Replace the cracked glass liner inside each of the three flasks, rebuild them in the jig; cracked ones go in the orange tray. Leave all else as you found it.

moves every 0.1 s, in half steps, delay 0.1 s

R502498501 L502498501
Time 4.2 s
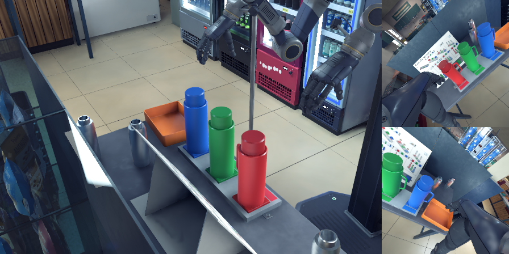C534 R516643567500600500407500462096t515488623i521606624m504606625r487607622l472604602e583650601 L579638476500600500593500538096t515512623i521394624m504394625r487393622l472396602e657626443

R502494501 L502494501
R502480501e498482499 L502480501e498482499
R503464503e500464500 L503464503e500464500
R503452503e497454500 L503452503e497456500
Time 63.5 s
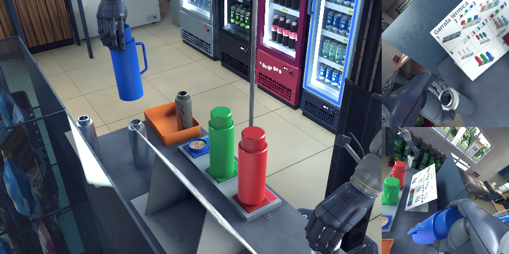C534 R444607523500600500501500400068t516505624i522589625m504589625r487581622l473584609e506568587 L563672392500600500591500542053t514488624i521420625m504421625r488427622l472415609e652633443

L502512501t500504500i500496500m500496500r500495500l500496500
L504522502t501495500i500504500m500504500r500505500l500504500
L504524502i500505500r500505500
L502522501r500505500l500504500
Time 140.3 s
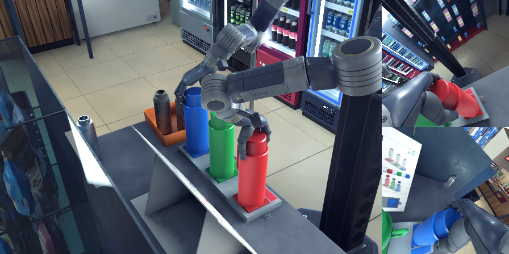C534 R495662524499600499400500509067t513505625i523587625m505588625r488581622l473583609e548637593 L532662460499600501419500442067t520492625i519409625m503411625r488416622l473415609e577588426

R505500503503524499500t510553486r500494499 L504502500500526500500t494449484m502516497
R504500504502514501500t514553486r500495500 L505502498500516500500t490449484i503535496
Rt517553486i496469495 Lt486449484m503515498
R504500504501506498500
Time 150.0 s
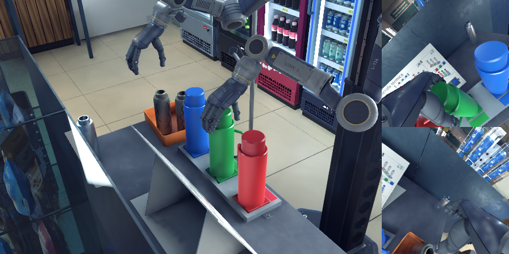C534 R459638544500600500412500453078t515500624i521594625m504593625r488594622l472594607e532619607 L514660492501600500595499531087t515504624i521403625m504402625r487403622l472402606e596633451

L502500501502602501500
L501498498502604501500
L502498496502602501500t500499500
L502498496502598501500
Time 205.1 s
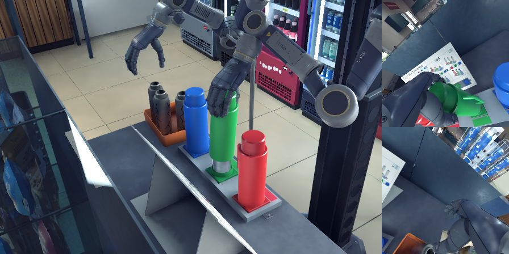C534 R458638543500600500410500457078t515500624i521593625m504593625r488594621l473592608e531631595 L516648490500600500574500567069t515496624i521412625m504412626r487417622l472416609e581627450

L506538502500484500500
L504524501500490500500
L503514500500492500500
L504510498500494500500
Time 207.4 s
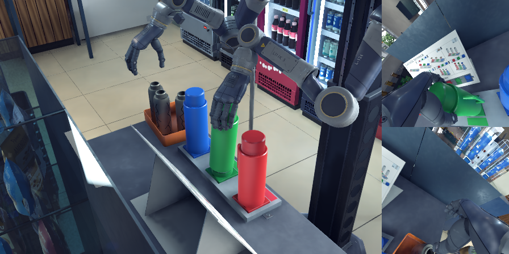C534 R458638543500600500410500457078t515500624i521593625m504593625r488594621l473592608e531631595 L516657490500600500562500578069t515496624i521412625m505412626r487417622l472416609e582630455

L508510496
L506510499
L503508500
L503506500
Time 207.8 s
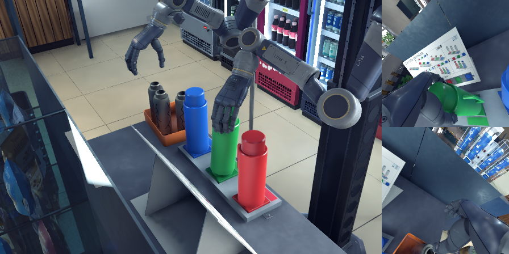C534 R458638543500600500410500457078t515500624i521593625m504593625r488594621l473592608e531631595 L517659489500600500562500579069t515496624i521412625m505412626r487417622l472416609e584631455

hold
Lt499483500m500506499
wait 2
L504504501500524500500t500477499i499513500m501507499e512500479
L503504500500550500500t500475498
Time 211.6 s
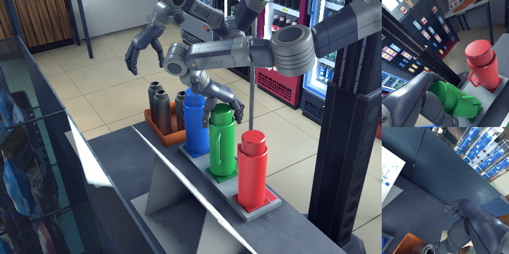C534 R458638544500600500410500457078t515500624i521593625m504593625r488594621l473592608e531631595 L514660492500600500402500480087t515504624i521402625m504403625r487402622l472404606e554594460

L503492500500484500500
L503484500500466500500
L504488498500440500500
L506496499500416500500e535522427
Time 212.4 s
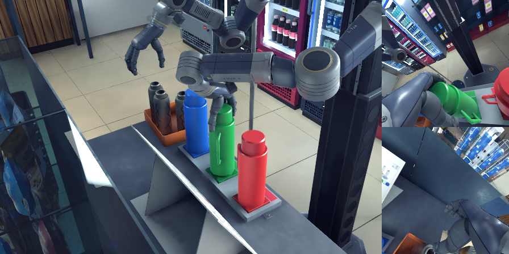C534 R458638543500600500410500457078t515500624i521593625m504593625r488594621l473592608e531631595 L514659492500600499447500415087t515504624i521402625m504403625r487402622l472404606e566602440

L504498501502404501500e575536443
L504500501502404501500
L504500501500406500500
L504498501500408500500e555520475
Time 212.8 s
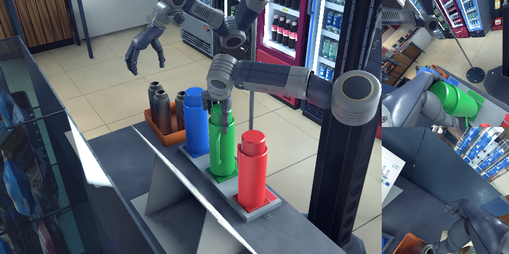C534 R458638544500600500410500457078t515500624i521593625m504593625r488594621l473592608e531631595 L514659492500600499518499402087t515504624i521402625m504403625r487402622l472404606e583610428

L504498501500410500500
L503498502502410501500
L502500501502410501500
L502500501500410500500
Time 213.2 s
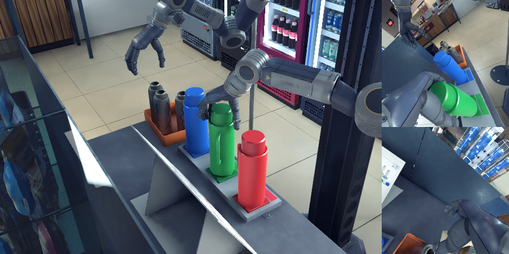C534 R458638543500600500410500457078t515500624i521593625m504593625r488594621l473592608e531631595 L514658492500600500577500436087t515504624i521402625m504403625r487402622l472404606e593615424

L503500500498406499500
L501500498498404499500e477540560
L501500498500402500500
L501500498498402499500e450518570
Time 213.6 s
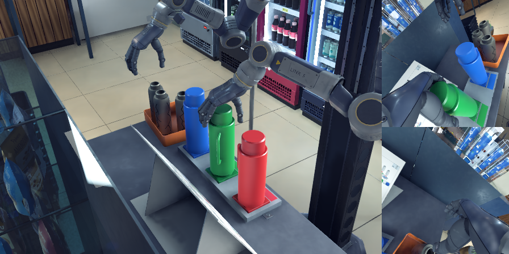C534 R458638543500600500410500457078t515500624i521593625m504593625r488594621l473592608e531631595 L514658492500600501600500501087t515504624i521402625m504403625r487402622l472404606e592625435

L504502498498402499500
L504502498498402499500t500498500i500502500m500501500r500501500l500501501e439496574
L506504499497418498500t500494500i500506500m500506500r500505500l500505502
L504506501497444498500l500504502
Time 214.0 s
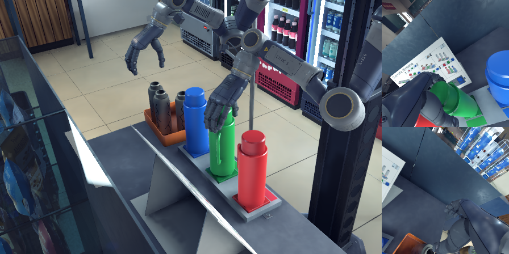C534 R458638544500600500410500457078t515500624i521593625m504593625r488594621l473592608e531631595 L514659492499600501572500569086t515504624i521403625m504403625r487402622l472404606e581627450

L506508499498468499500t500494500i500506500m500506500r500505500l500502501
Lt500494500i500501500m500505500r500505500l500507501
Lt500494500m500505500r500505500l500505501
Lt500498500i500502500m500501500r500507500l500504501
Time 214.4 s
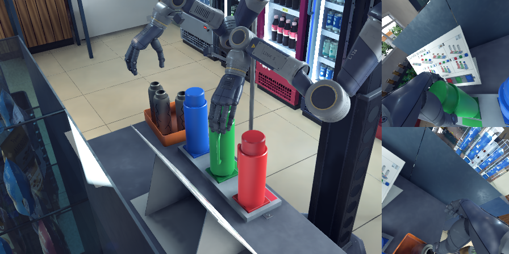C534 R458638544500600500410500457078t515500624i521593625m504593625r488594621l473592608e531631595 L514660492500600500550500586073t515497624i521409625m504410625r487409622l472409609e577627457

Lt500489500i500508500m500503500
L502498501500514500500t500480500i500512501m500506500r500503500
L502498501500538500500t500473498i499514500m500508499
L504500498502562501500t500475498e535504449
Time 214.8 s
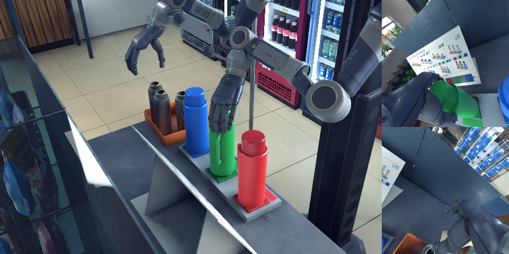C534 R458638544500600500410500457078t515500624i521593625m504593625r488594621l473592608e531631595 L514660492500600500554500584070t516495624i521409625m504410625r487415622l472413610e578627456

L504500498502584501500t500475497i500516499m501510499r500501500l500501500
L504500498500594500500i500516500e554498428
L504500501500596500500
L504500501500598500500e543478430
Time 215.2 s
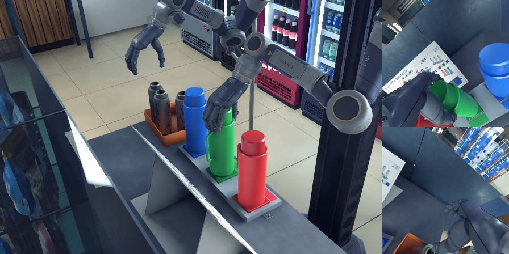C534 R458638543500600500410500457078t515500624i521593625m504593625r488594621l473592608e531631595 L514660492500600500592500540069t515493624i521409625m504410625r487416622l472414610e588628443

L503500502500598500500
L504500501501596498500
L504500501501592498500
L503502500501588498500
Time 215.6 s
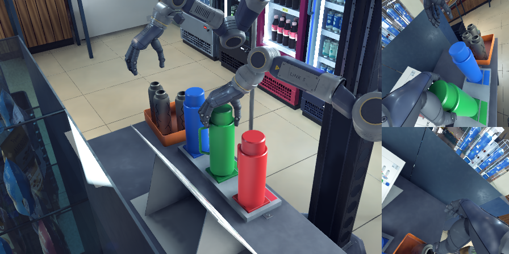C534 R458638543500600500410500457078t515500624i521593625m504593625r488594621l473592608e531631595 L514660492500600499595500467069t515493624i521409625m504410625r487416622l472414610e594621429

L503502500501586498500
L503502500500586500500
L504502501500590500500
L504502501500594497500
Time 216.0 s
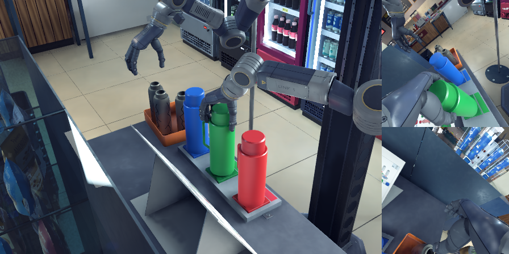C534 R458638543500600500410500457078t515500624i521593625m504593625r488594621l473592608e531631595 L514660492499600500555500416069t515493624i521409625m504410625r487416622l472414610e589611424

L504502501500596497500e428470539
L504502501500598500500
L506502499500598500500
L507500500498600499500e421460576
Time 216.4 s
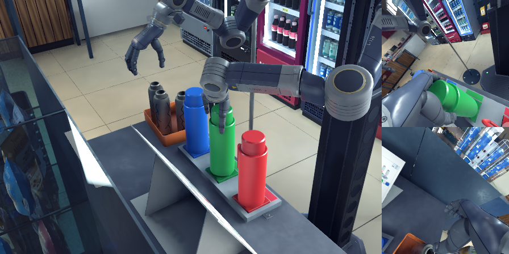C534 R458638544500600500410500457078t515500624i521593625m504593625r488594621l473592608e531631595 L514660492499600500486500401069t514493624i521409625m504410625r487416622l472414610e575605431

L509500501498600499500
L509502501498596499500t503475498
L506500502498584499500
L506500499498568499500t502481499i500512500m500507500e463474569
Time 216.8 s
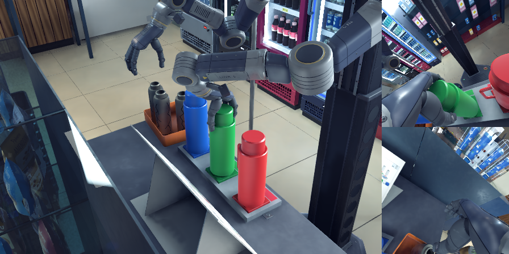C534 R458638544500600500410500457078t515500624i521593625m504593625r488594621l473592608e531631595 L514660492499600501423500436069t514494624i521410625m504410625r487416622l472414610e560598448

L507500497498544499500t500493500i500504500m500502500
L507500497498520499500t499500500i500499500m500499500r500499500l500499500
Lt499501500i500497500m500497500r500497500
L506500499500502500500t499502500i500496500m500496500r500496500l500497500
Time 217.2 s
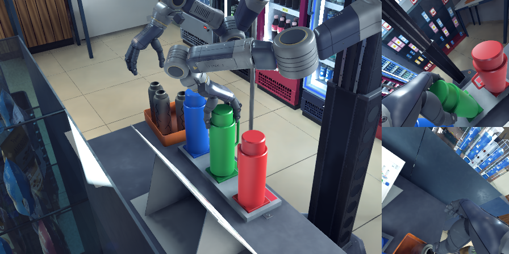C534 R458638544500600500410500457078t515500624i521593625m504593625r488594621l473592608e531631595 L514660492500600500406500466071t515496624i521409625m504410625r487416622l472414610e555594457

Lt500503500i500495500m500495500r500495500l500496499
Lt500509500i500494500m500494500r500489500l500490496
Lt501508500i500497500m500496500r500490500
Lt501505500
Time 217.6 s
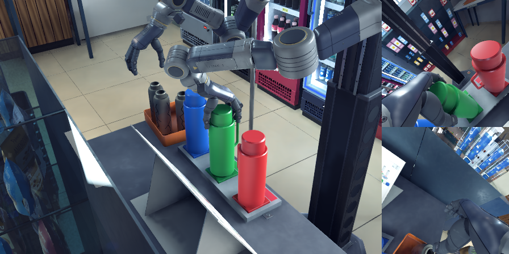C534 R458638543500600500410500457078t515500624i521593625m504593625r488594621l473592608e531631595 L514661492500600500405500467082t514501624i521403625m504404625r487409622l472409608e555594458

Lt501500500l500497499
L504498498500498500500t500498500
L504492498500484500500l500500501
L504488501500466500500
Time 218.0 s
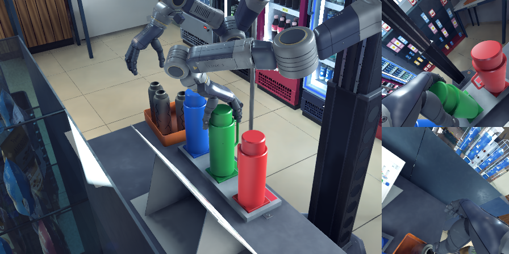C534 R458638544500600500410500457078t515500624i521593625m504593625r488594621l473592608e531631595 L514660492500600500406500467087t515505624i521403625m504402625r487402622l472401605e555594457

L504492501500436500500
L504498498500410500500l500499500e544528421
L504498498502398501500l501500500
L506498499502396501500l500499500e574538415
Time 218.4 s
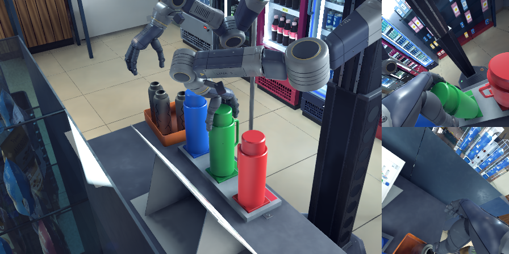C534 R458638544500600500410500457078t515500624i521593625m504593625r488594621l473592608e531631595 L514659492500600499430500428087t515504624i521403625m504402625r487402622l472402606e561598445

L504498501500396500500
L504500501500398500500e579534438
L503498502502402501500
L504498501502404501500
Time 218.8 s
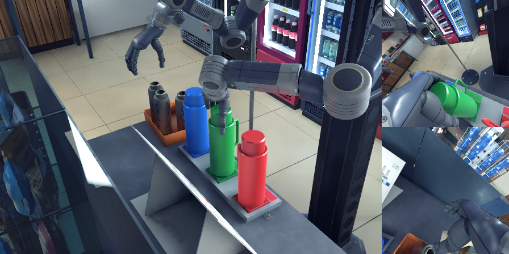C534 R458638543500600500410500457078t515500624i521593625m504593625r488594621l473592608e531631595 L514659492500600499502499400087t515504624i521403625m504402625r487402622l472401605e578606429

L504500501500408500500e557534482
L504500501500412500500e546538498
L503498500500412500500
L503498500500412500500
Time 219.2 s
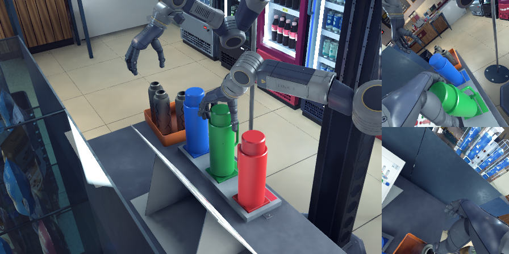C534 R458638543500600500410500457078t515500624i521593625m504593625r488594621l473592608e531631595 L515659492500600500567500425087t515504624i521403625m504402625r487402622l472401605e591613424

L502500501500410500500
L500500500500404500500
L501500498498398499500
L501500498498396499500e457530573
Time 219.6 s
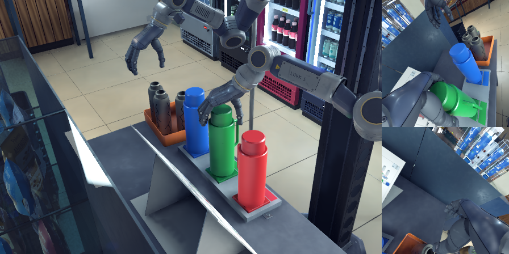C534 R458638543500600500410500457078t515500624i521593625m504593625r488594621l473592608e531631595 L514659492500600501599500485087t515504624i521403625m504402625r487402622l472401605e594623432

L503502500497394500500
L504502498497394500500e437504580
L504502498498402499500t500494500i500506500m500505500r500505500l500503501
L503504500498428499500
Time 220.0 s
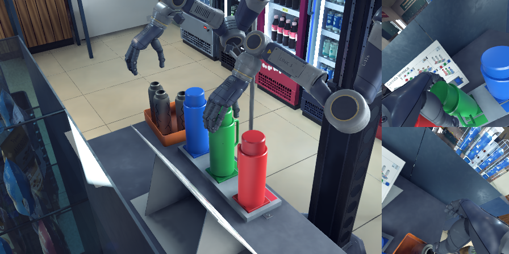C534 R458638544500600500410500457078t515500624i521593625m504593625r488594621l473592608e531631595 L514659492499600501579500561087t515504624i521403625m504402625r487402622l472401605e584628448

L504508501498456499500t500495500i500505500m500505500r500505500
L506506499498478499500t500495500i500505500m500505500r500505500l500504502
Lt500495500i500506500m500505500r500505500l500511503
Lt500495500i500501500m500505500r500505500l501512502
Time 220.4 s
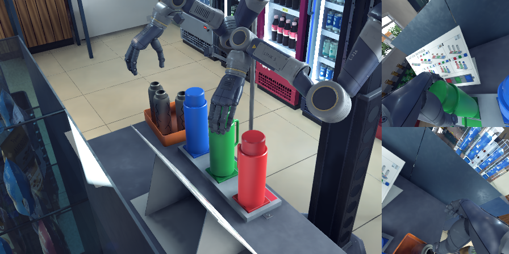C534 R458638544500600500410500457078t515500624i521593625m504593625r488594621l473592608e531631595 L514660492499600500550500586074t515497624i521409625m504408625r487408622l472405607e578628457

Lt500499500i500501500m501500500r500505500l501506501
L504498501500506500500t500489500i500506500m500502500r500504500
L504498501500526500500t500480499i499512500m500505499l500498500
L503500500500550500500t501473498i499516500m500507499e523502458
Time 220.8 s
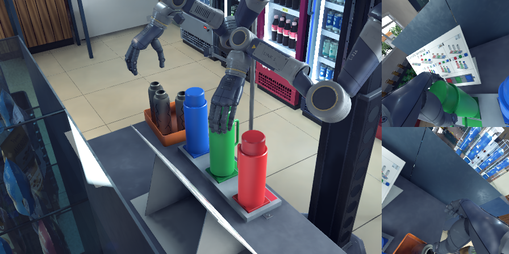C534 R458638543500600500410500457078t515500624i521593625m504593625r488594621l473592608e531631595 L514660492500600500552500586071t516496624i521410625m504410625r487415622l473415609e578628457

L502500497500574500500t500475498m501507499
L504500498501590498500t500474498i500518500m501509500r500502500l500502500
L504500498500596500500e554494428
L504500501500598500500t500475497
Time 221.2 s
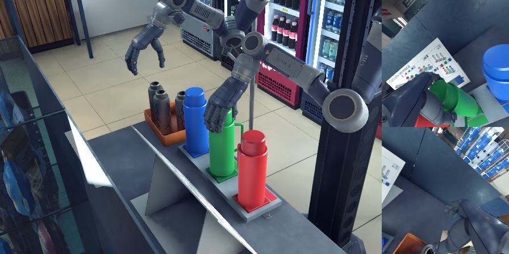C534 R458638543500600500410500457078t515500624i521593625m504593625r488594621l473592608e531631595 L514660492500600500588500548068t516493624i521410625m504410625r487416622l473415609e586629446

L504500501500598500500e537470431
L504500501502596501500
L504500501503592500500
L503502500501590498500
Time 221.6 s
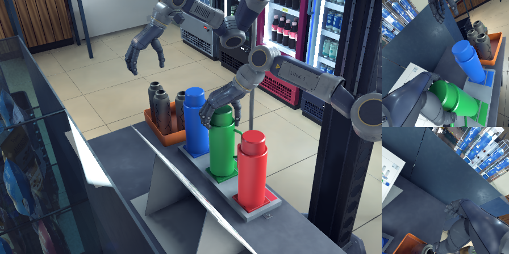C534 R458638543500600500410500457078t515500624i521593625m504593625r488594621l473592608e531631595 L514660492500600499597500476068t515493624i522410625m504410625r487417622l473416609e595623430

L503502500500588500500
L503502500500584500500
L503502500498586499500
L503502500498592499500
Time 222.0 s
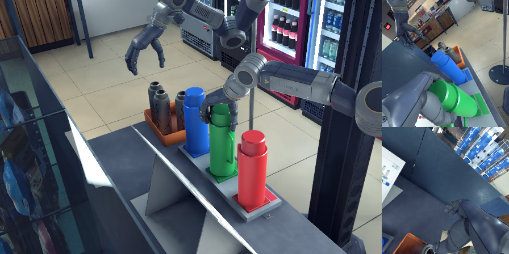C534 R458638543500600500410500457078t515500624i521593625m504593625r488594621l473592608e531631595 L514661492500600500562500421068t515493624i522410625m504410625r487417622l473416609e591612423

L504502501501594498500
L504502501501596498500
L504502501498598499500e417462556
L506502502498600499500
